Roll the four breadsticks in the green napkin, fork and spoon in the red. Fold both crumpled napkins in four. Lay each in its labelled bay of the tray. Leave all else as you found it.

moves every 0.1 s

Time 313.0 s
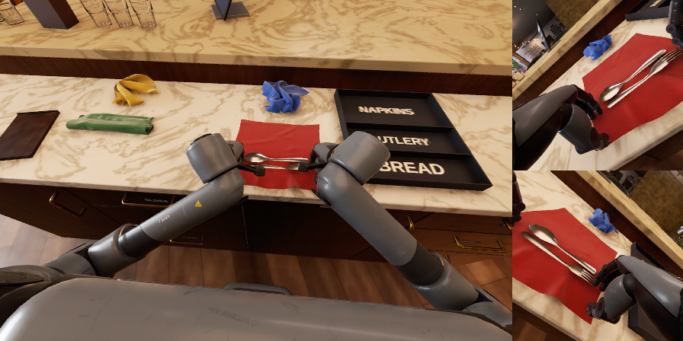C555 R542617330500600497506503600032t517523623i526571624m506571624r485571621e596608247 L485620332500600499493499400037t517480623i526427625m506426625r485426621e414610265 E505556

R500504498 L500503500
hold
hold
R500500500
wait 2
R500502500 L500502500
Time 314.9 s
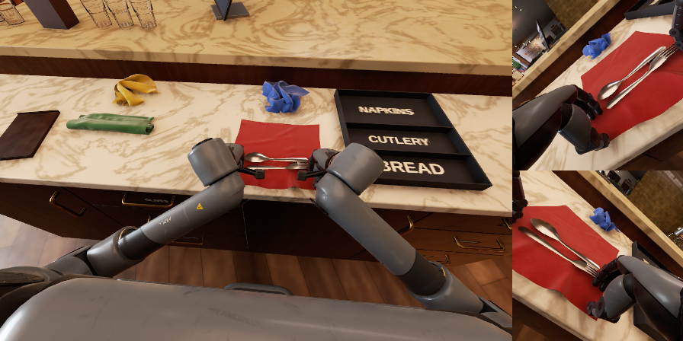C555 R542621330500600499506501600028t517526623i526570624m506570624r486567621e597608244 L486622332500600500493500400037t517480623i526427624m506426624r485426621e414610263 E505556

Rt502518495i499489498m500494499r500497500 Lt500496500i500504500r500505500
Rt502524492i499486496m500491498 Lm500505500r500505500
Ri499488496r500497500 Lt500496500i500504500m500504500r500505500
Rt498486505i501506503m500503502 Lt500495500i500504500m500504500r500505500
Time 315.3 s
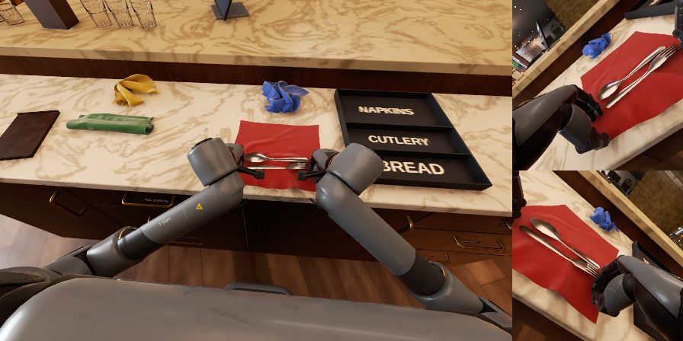C555 R542622330500600499506501600000t518547617i525557621m506562622r486564621e597608244 L485622332500600499493499400032t517479623i526430624m506431624r486432621e414610263 E505556

Rt498486506i500504503m500500502r501494500 Li500504500m500504500r500505500
Rt499490505i500502502m500498502r501494500 Lt500495500i500504500m500504500r500505500
Rt500501502i500497501r501494499 Lt500494500i500504500m500505500r500505500
Ri500496500m500495500r501494499 Lt500494500i500504500m500505500r500505500
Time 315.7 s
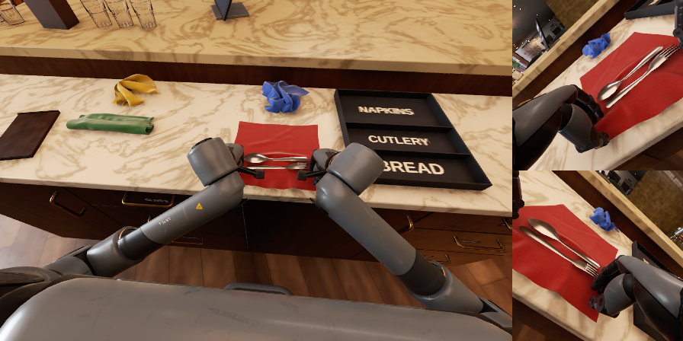C555 R542621330500600499506501600010t517534623i525561625m506561625r486558621e597608244 L485622332500600499493499400026t517478624i525434624m506436624r486438621e414610264 E505556

Rt500505500i500495500m500495500r501494500 Lt500493500i500504500m500505500r500505500
Rt500506500i499494500m500495500 Lt500492499i500504500m500505500r500505500
Rt500506500m500495500r500495500 Lt500491499i500504500m500505500r500506500
Rt500505500i499494500m500495500r500495500 L500501502500500500500t500491499i500504500m500505500r501506500
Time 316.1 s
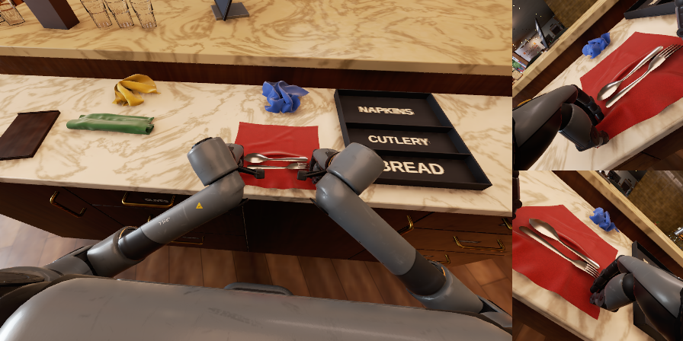C555 R542621330500600499506501600000t517540624i524555625m506556625r487552621e597608244 L486622332500600499493499400018t516476624i525439625m506443625r487445621e414610264 E505556

Rt500506500i499494500m500495500 Li500505500m500505500r501506500
R500501501i499494499m500494500 L500501501t500494500i500505500m500505500r501506500
Rm500494500 Lt500495500i500505500m500505500
Rt502515495i499492497m500496498 Lt500495500i500505500m500505500
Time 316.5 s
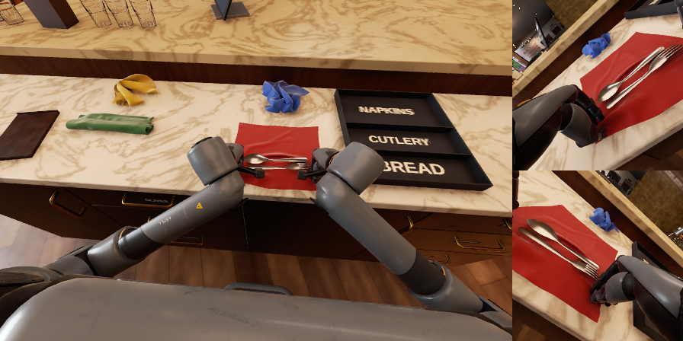C555 R542621330500600499506501600000t516541625i524551625m506551626r487548621e597608244 L486622332500600499493499400005t516467624i524444625m506448625r487451622e414610263 E505556

Rt503526490i499486494m500494496 Lt500494500i500505500m500504500
Rt505534484i498481491m500491494 Lt500495500i500505500m500503500
Lt500494500i500505499
Lt500492499
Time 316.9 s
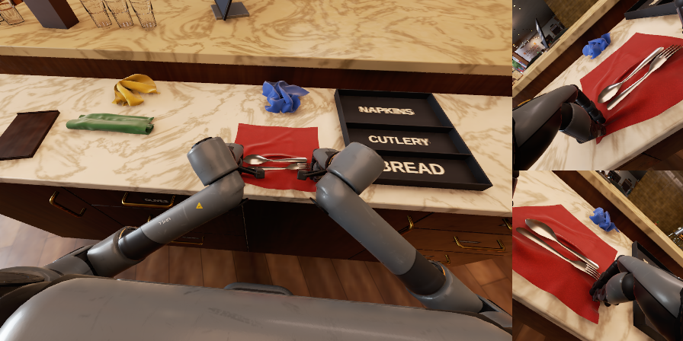C555 R542621330500600499506501600000t514546623i524550625m506551625r487548621e597608244 L486622332500600499493499400000t516464625i524449625m506451625r487453621e414610263 E505556

Rt507529486 Lt501492498i500504499m500503499
Lt502481493i499511496m500506497
Lt504471488i499517493m500509495
Lt504468485i498519491m500510494
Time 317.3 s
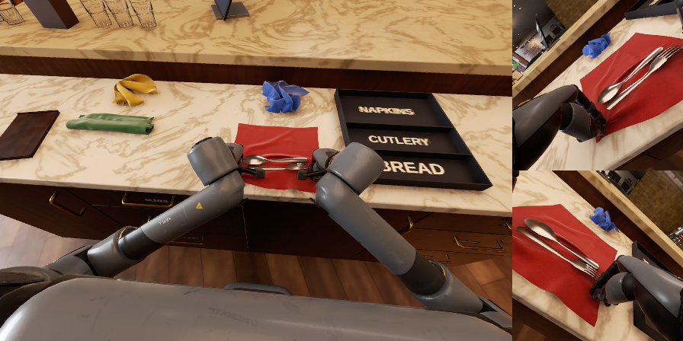C555 R542621330500600499506501600000t515546624i524550625m506551625r487548621e597608244 L486622332500600499493499400000t516463625i524450625m506451625r487453621e414610263 E505556

hold
hold
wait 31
R500497499
R500495499
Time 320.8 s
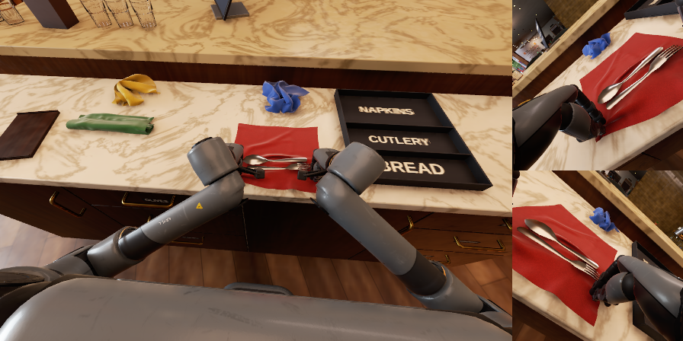C555 R542620329500600499506501600000t515546624i524551625m506551625r487548621e597608244 L486622332500600499493499400000t516462624i524450625m506451625r487453621e414610263 E505556

R500495500
R500498500
hold
Rt502498500i500500499m500500499r500504500
Rt501495500i500502500m500501500
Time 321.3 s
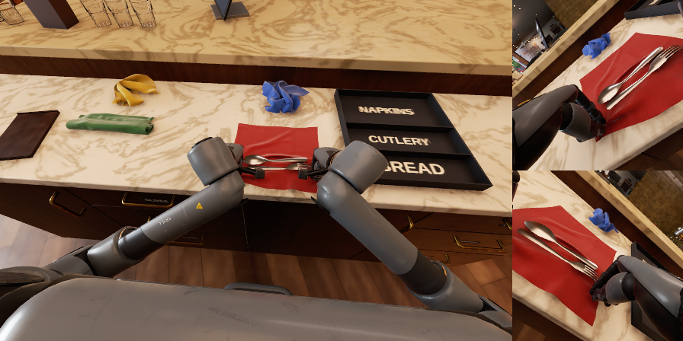C555 R542620329500600499506501600000t515545624i524551625m506552625r487548621e597608244 L486622332500600499493499400000t516462624i524450625m506451625r487453621e414610263 E505556

Rt501496499
hold
Ri500501500m500501500r500501500
R500500500t500492501i501508501m500508501r499508501
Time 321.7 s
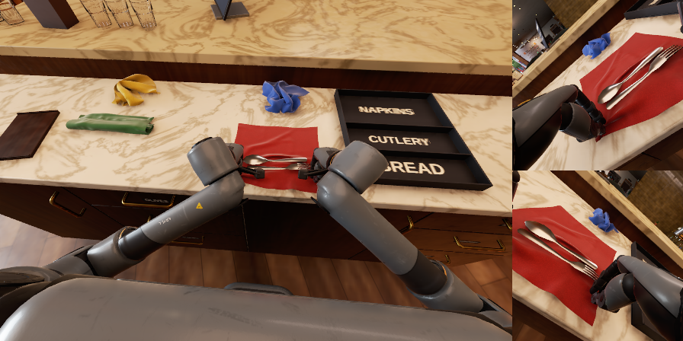C555 R542620329500600499506501600000t515541623i524553625m506552625r487552621e597608244 L486622332500600499493499400000t516462624i524450625m506451625r487453621e414610263 E505556

Rt500483501i501515501m500514501r499513500
Rt500479500i502520500m500517500r499516500
Rm500512499r499511499
R500500500t501492499m500510499r499509500
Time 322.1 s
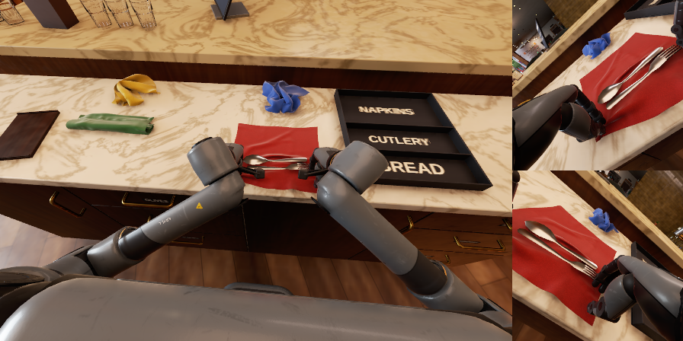C555 R542620329500600499506501600032t516522623i526572625m506569625r486568621e597608244 L486622332500600499493499400000t516462624i524450625m506451625r487453621e414610263 E505556

Rt501498500i500502499m500505499r499507500
hold
hold
R500500500
hold
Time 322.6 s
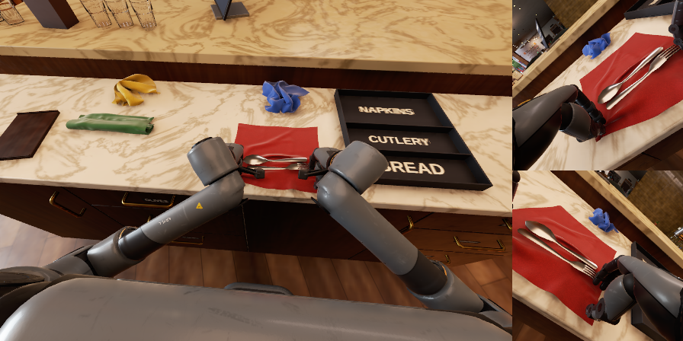C555 R542620329500600499506501600038t516520623i526574624m506574624r485574621e597608244 L486622332500600499493499400000t516462624i524450625m506451625r487453621e414610263 E505556

hold
R500500499
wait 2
R500499500
R500499499
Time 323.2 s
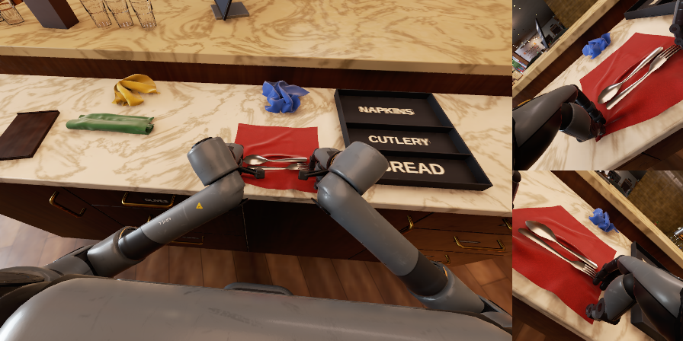C555 R542620329500600499506501600038t516520623i526574624m506574624r485574621e597608244 L486622332500600499493499400000t516462624i524450625m506451625r487453621e414610263 E505556

hold
hold
R500500499
hold
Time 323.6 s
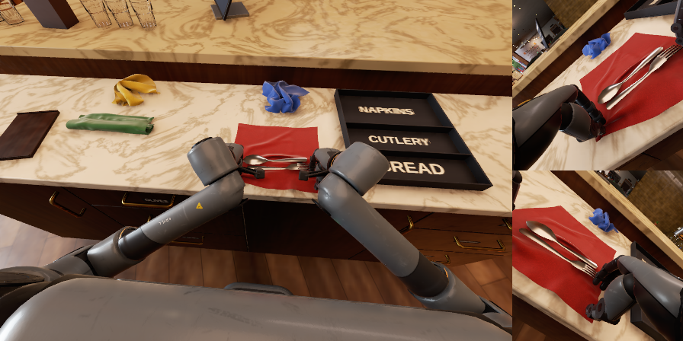C555 R542619328500600499506501600038t516520623i526574624m506574624r485574621e597608243 L486622332500600499493499400000t516462624i524450625m506451625r487453621e414610263 E505556

hold
hold
R500502501
R500505500
R500506500
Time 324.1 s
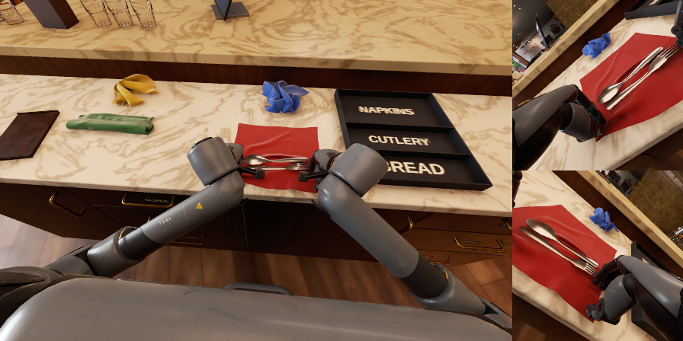C555 R542620328500600499506501600038t516520623i526574624m506574624r485574621e597608243 L486622332500600499493499400000t516462624i524450625m506451625r487453621e414610263 E505556

R500505500
R500505500
R500506500
hold
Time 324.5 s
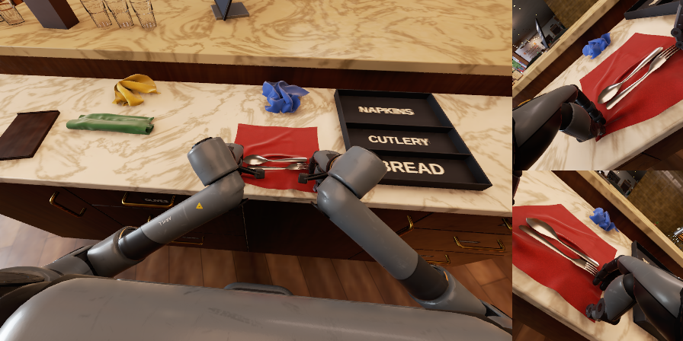C555 R542622328500600500506500600038t516520623i526573624m506574624r485574621e597608242 L486622332500600499493499400000t516462624i524450625m506451625r487453621e414610264 E505556

hold
Rt501500500i500501501m500500501
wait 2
Rt500501500i500499500r500498500
Rt500505500i500495500m500495500r500494500
hold
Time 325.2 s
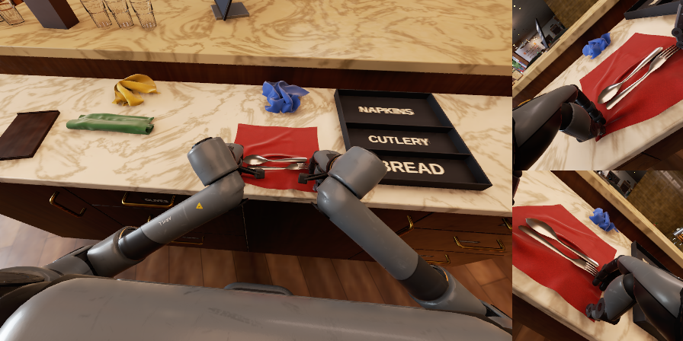C555 R542621329500600500506500600034t517521623i526571625m506571624r485571621e597608242 L486622332500600499493499400000t516462624i524450625m506451625r487453621e414610264 E505556

Ri499495500m500495500r501494500
Rt500504500i499494500m500495500r501494500
Rt500504500m500495500r501494500
Rt500504500i499494500m500495500r501494500
